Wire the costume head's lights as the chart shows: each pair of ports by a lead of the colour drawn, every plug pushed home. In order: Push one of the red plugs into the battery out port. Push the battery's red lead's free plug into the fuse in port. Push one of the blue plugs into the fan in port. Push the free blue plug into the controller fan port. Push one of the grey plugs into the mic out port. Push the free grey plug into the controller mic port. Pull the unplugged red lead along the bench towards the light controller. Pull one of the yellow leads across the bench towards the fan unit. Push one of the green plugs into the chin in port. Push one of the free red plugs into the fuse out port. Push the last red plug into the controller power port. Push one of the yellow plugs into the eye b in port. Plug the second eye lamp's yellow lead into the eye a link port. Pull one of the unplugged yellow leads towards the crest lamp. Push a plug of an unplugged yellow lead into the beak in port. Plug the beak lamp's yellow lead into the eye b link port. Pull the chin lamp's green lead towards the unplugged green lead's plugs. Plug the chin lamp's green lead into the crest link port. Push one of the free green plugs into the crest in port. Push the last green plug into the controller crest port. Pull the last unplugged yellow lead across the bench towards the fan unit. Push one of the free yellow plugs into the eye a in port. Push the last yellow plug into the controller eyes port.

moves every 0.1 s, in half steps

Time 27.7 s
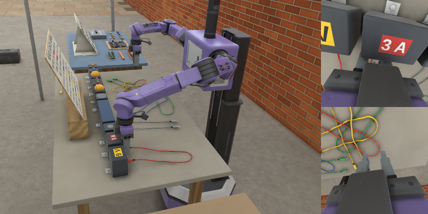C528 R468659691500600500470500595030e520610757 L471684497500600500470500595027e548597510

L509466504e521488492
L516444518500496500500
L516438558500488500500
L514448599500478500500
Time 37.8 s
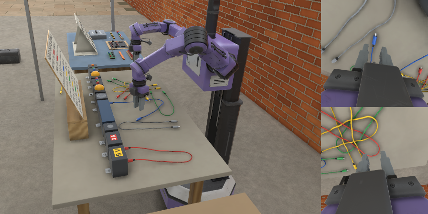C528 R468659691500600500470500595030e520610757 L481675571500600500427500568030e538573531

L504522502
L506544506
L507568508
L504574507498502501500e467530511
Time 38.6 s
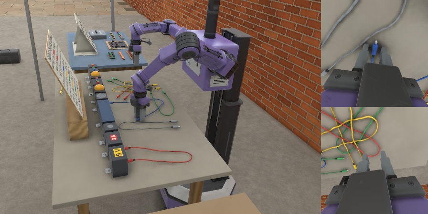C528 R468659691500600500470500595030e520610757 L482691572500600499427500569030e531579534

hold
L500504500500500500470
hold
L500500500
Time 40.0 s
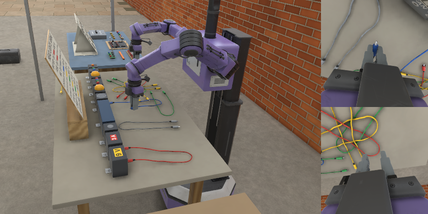C528 R468659691500600500470500595030e520610757 L472676573500600500444500583011e534577533

L390512504500562500500e441570522
L401536499500550500500e442578524
L427548495500530500500
L451548492
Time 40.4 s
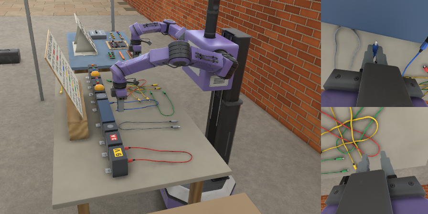C528 R468659691500600500470500595030e520610757 L457680573501600500468500595011e524589537

L475532494499506503500
hold
hold
hold
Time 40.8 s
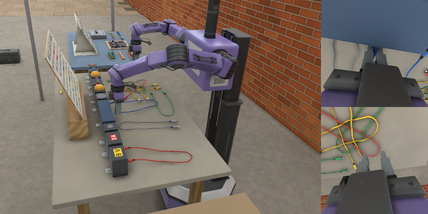C528 R468659691500600500470500595030e520610757 L454684572500600500470500595011e522592539

L500500500
hold
L495502499
L489500497
L484500496
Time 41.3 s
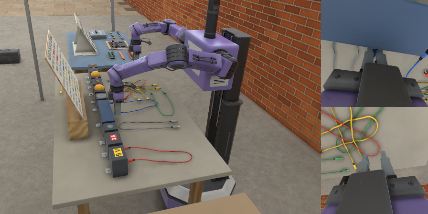C528 R468659691500600500470500595030e520610757 L453684572500600500470500595011e521593539

L482500494
L482502494
L482500494
L481498493
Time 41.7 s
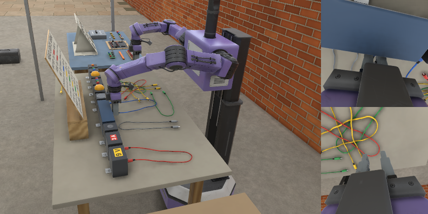C528 R468659691500600500470500595030e520610757 L450685571500600500470500595011e520595540

L481498493
L482498494
hold
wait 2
L480500494
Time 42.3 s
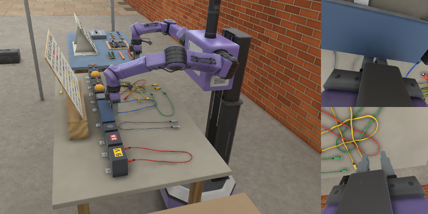C528 R469658691499600500470500595030e520610757 L450684571502600500470500595011e519596541

L477500493
L477500493
hold
hold
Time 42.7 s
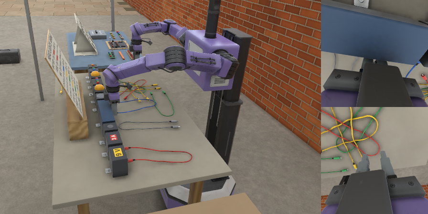C528 R469658691499600500470500595030e520610757 L449684571501600500470501595011e519596542

hold
L480500494
hold
hold
hold
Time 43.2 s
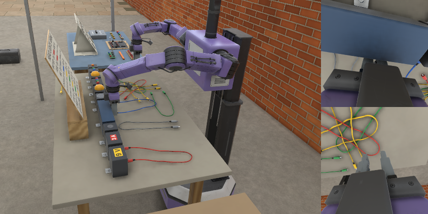C528 R469658691499600500470500595030e520610757 L449684571501600500470501595011e519597542

L488500496
L495500499500498504516
L497500499
hold
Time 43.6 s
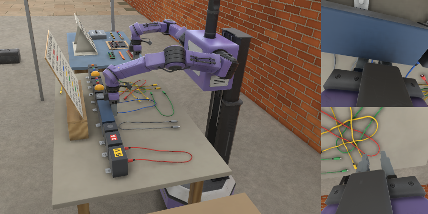C528 R468659691500600500470500595030e520610757 L448684571500600500470500595026e519595541

L501500502500500500500
hold
L500498500
L502492499
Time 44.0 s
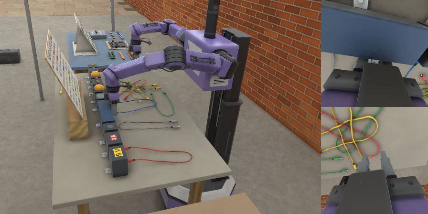C528 R468659691500600500470500595030e520610757 L448684571500600500470500595027e519595541

L510468501500502500500e511486487
L520446502500508500500
L539438499500530500500
L558446495500556500500
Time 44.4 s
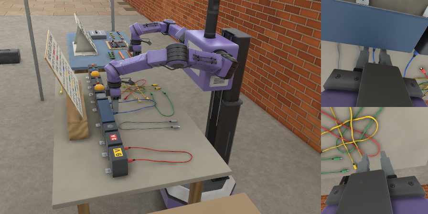C528 R468659691500600500470500595030e520610757 L450679571500600500473500596027e522591538

L570466488500580500500
L574484483500594500500e548498433
L575498480499600498500
L575504480499602498500
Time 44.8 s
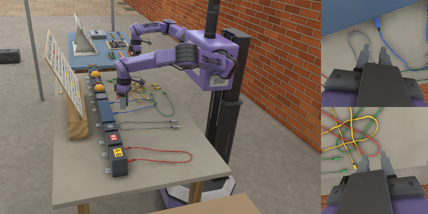C528 R468659691500600500470500595030e520610757 L464673569499600500527500596027e531588527

L573504481499602498500e549516442
L573502481499602498500e552522443
L575502480499602498500e555526443
L575502480500602500500e558528446
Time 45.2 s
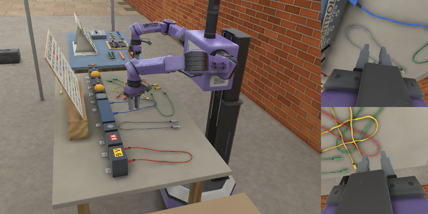C528 R468659691500600500470500595030e520610757 L477673565499600500578501562027e540592517

L573502481500602500500
L573502481499602498500
L573502481499602498500
L573502481499602498503e562528463
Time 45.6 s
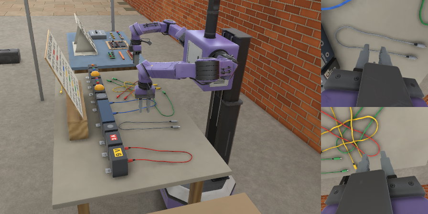C528 R468659691500600500470500595030e520610757 L489674562499600500600501505027e551596509

L573502481499602498500e566536462
L573504481499602498500e568534466
L572502480499602498500
L573502481500602500500
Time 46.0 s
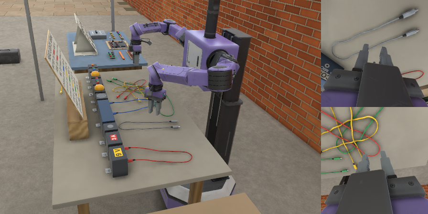C528 R468659691500600500470500595030e520610757 L502674558499600500584500446030e563602503

L573502481500602500500
L573502481499602498500
L567502480499596498500
L561502484499586498500
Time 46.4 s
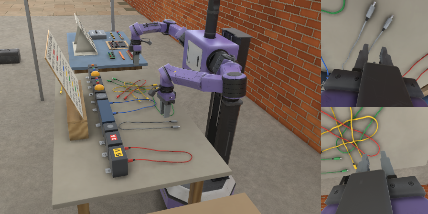C528 R468659691500600500470500595030e520610757 L515674555499600500538500407030e577607499

L547502488500566500500
L533502492499546498500
L518500496499526498500
hold
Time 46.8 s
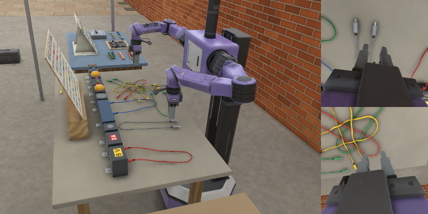C528 R468659691500600500470500595030e520610757 L522675553500600500506500400030e585610499

hold
hold
L500502500
R500502500
Re500492500 Le500496500
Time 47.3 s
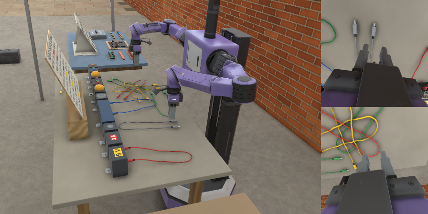C528 R468659691500600500470500595030e520610757 L522675553500600500504500400030e585610499

Re501482502 Le500486500
Re501472502 Le497474499
Re501466502 Le495468499
Re501464502 Le493464500
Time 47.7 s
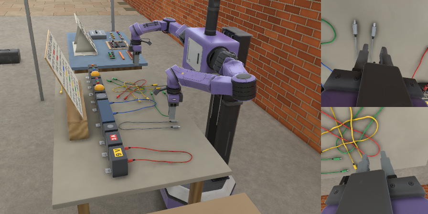C528 R468659691500600500470500595030e521606757 L522675553500600500504500400030e584606499

Re500462500 Le493464500
Re500462500 Le493464500
Re500462500 Le491464501
R500498500e500466500 Le490468499
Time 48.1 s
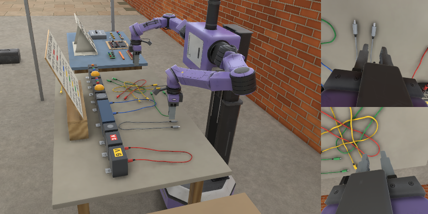C528 R468659691500600500470500595030e520599757 L522675553500600500505500400030e582600499

Re500474500 L500498500e496476500
L500498500e499486498
hold
hold
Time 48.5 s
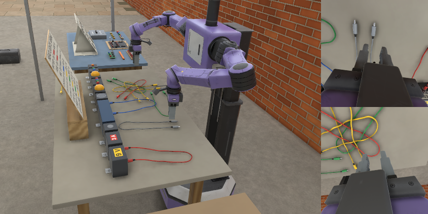C528 R468659691500600500470500595030e520596757 L522675553500600500504500400030e581597499

hold
L518498506503500489500
L535496511503500477500
L543494513502500473500
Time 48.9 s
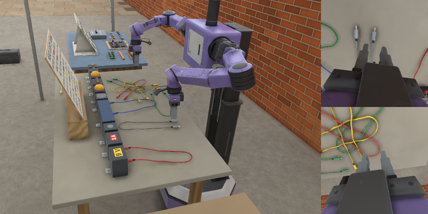C528 R468659691500600500470500595030e520596757 L526674554508600501505500400030e581596499

L537494510501502474500
L523496507
L511498503
L504500500501500497500
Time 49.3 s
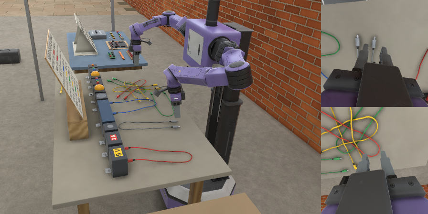C528 R468659691500600500470500595030e520596757 L529674556517599501504500400030e578595499

L502500499
hold
L500504500
L496522500500496500500
